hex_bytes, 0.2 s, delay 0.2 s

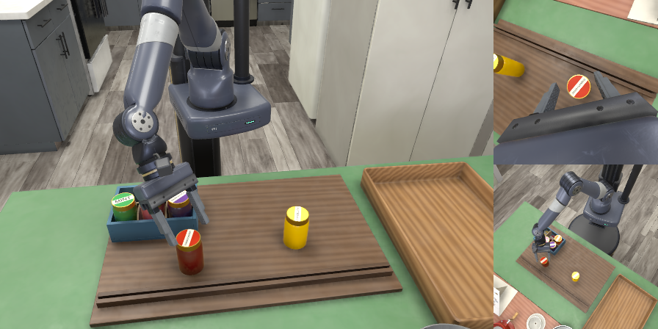R -115 535 526, 42 82 -39, -68 0 -73, 70. Base. Camera 662, 0 58 81, 100 0 0

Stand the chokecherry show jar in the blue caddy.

7F17FC8128008008005D4800800800
